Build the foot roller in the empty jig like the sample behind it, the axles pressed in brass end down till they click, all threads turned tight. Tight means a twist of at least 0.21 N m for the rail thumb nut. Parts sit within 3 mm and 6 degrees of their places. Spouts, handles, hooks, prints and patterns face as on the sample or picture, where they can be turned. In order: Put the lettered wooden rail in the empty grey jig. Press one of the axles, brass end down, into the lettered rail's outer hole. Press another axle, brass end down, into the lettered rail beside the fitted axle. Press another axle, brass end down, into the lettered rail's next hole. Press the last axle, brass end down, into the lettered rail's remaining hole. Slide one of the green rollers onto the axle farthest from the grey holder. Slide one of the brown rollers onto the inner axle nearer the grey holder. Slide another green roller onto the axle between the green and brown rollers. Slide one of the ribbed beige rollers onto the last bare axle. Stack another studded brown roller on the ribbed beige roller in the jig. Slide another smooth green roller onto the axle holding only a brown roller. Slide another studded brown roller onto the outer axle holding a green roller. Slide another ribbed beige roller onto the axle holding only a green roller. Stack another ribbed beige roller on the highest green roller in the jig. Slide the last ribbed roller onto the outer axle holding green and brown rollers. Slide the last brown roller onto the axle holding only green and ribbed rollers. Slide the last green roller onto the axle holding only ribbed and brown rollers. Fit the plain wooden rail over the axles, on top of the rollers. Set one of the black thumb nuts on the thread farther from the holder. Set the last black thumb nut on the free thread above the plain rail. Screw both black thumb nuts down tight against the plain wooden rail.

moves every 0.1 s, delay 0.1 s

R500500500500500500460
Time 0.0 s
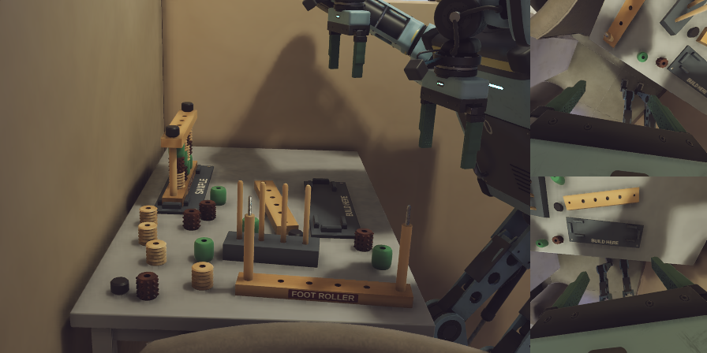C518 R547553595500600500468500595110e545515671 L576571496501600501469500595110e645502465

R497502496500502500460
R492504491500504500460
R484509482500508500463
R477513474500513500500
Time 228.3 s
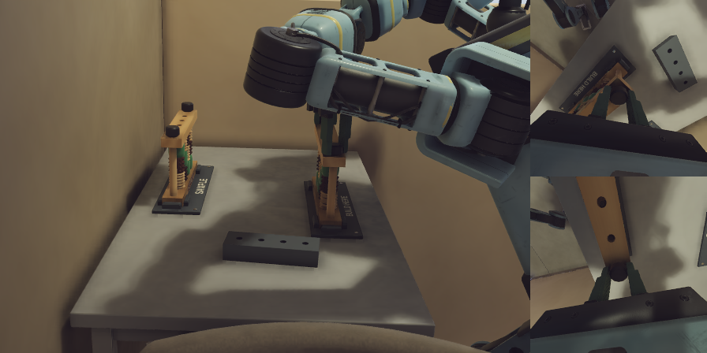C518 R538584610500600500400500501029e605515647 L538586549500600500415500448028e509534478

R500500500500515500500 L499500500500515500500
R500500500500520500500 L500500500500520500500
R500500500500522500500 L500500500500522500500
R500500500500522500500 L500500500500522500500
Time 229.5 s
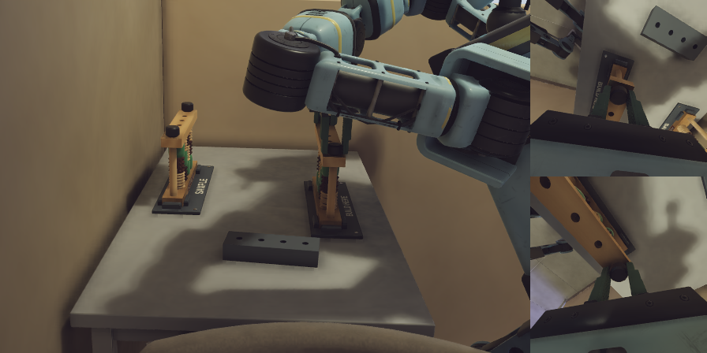C518 R539584610500600500409500542029e605513646 L538586549500600500400500496029e509535479

L500500500500510500500
hold
hold
R500500500500501500515 L500500499500503500516
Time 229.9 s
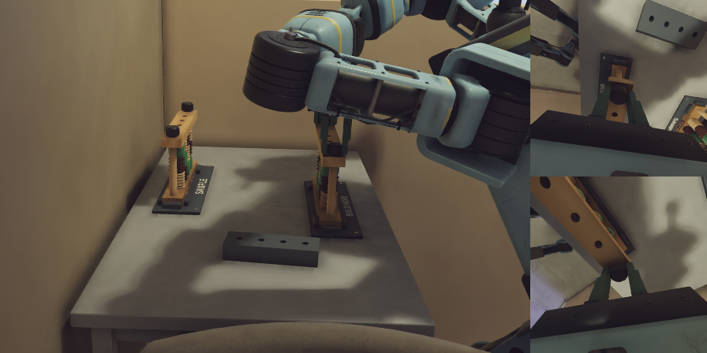C518 R539584610500600500409500542029e605513646 L538586549500600500400500507028e509535479

hold
hold
L500500500
R500499500500500500536 L500499500500501500536
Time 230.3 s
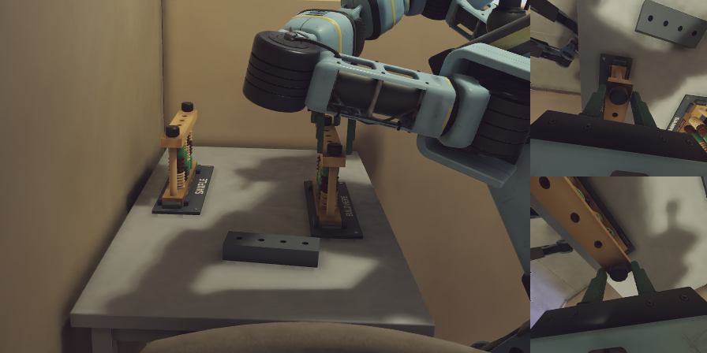C518 R539584610500600500409500542044e605513646 L538586549500600500400500509044e509535478

R500493500 L500493500
R500486500 L500485500
R500476500 L500474497e502491498
R500468500 L500466492
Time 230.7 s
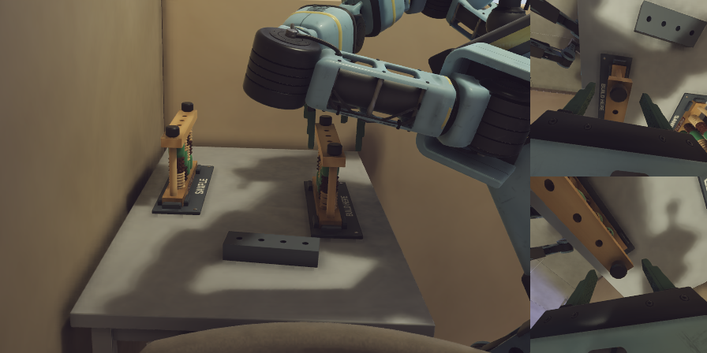C518 R538581610500600500409500542080e606511645 L538583549500600500401500510080e509534478

R500465500 L500466487
R500468499 L500470484
R500477500 L500478487
R500486500 L500487491
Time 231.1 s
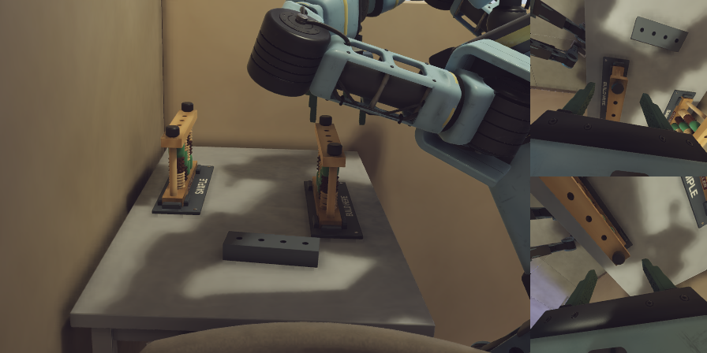C518 R539567610500600499409500542080e608506643 L538568544500600500401500510080e511528474

L500494496
R500498500
R500500500
hold
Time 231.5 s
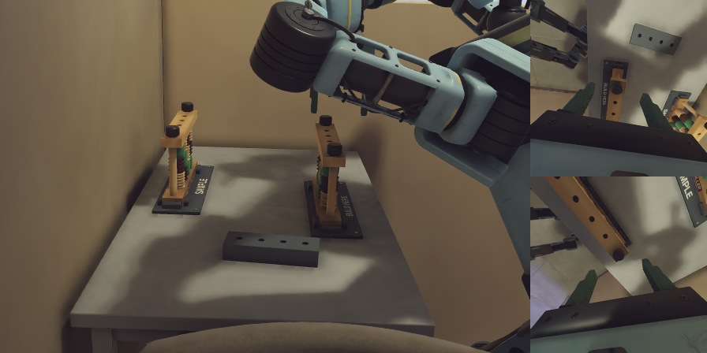C518 R539563610500600499409500542080e609505643 L538565542500600500401500510080e512526471

hold
hold
hold
hold
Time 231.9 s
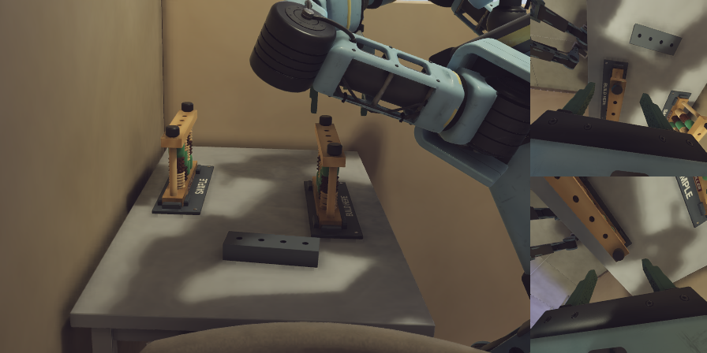C518 R539563610500600499409500542080e609505643 L538565542500600500401500510080e512526471

hold
hold
hold
hold
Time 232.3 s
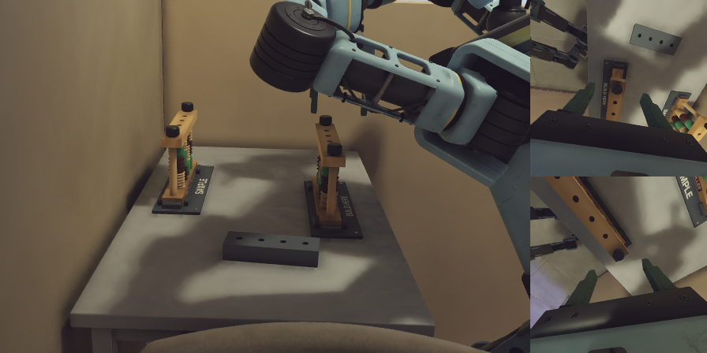C518 R539563610500600499409500542080e609505643 L538565542500600500401500510080e512526471

done
